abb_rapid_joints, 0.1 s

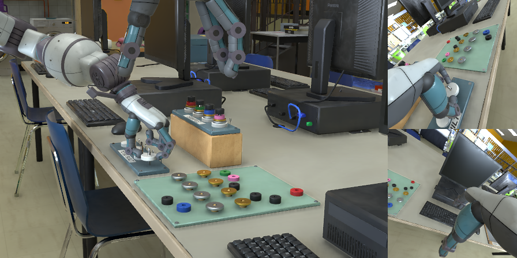R joints 83 90 -39 129 75 -72 41, 585 -420 342, 0 0 -100, 100 0 0, 119, tips 21 -14 152, 30 130 154, 6 130 155. L joints 74 65 -68 122 44 -48 32, 620 211 20, 3 -1 -100, -85 52 -3, 22, tips 24 -28 133, 25 -87 135, 9 -55 80. Torso joints 406. Base. Camera 459 -1159 428, 19 95 -23, 98 -20 1
T_ROB_R: MoveAbsJ [82.6,90.0,-39.3,128.8,74.9,-72.1,41.3], vmax, fine, tool0;
T_ROB_R: g_MoveTo 119.0;
T_ROB_R: Set_thumb [21.3,-13.6,151.9];
T_ROB_R: Set_index [29.9,129.6,153.6];
T_ROB_R: Set_middle [5.7,130.2,154.5];
T_ROB_L: MoveAbsJ [73.7,64.9,-68.0,121.9,44.0,-47.9,32.0], vmax, fine, tool0;
T_ROB_L: g_MoveTo 22.3;
T_ROB_L: Set_thumb [24.1,-28.2,133.5];
T_ROB_L: Set_index [25.1,-87.3,134.9];
T_ROB_L: Set_middle [8.9,-54.7,80.1];
Set_torso [406.5];
Set_base [0.0,0.0,0.0];

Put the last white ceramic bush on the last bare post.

T_ROB_L: MoveAbsJ [72.4,64.4,-68.2,120.9,42.4,-46.8,32.2], vmax, fine, tool0;
T_ROB_L: g_MoveTo 7.0;
T_ROB_L: Set_thumb [24.2,-31.6,132.7];
T_ROB_L: Set_index [25.0,-83.6,133.8];
T_ROB_L: Set_middle [8.9,-54.7,80.0];
Set_base [0.0,0.2,0.0];
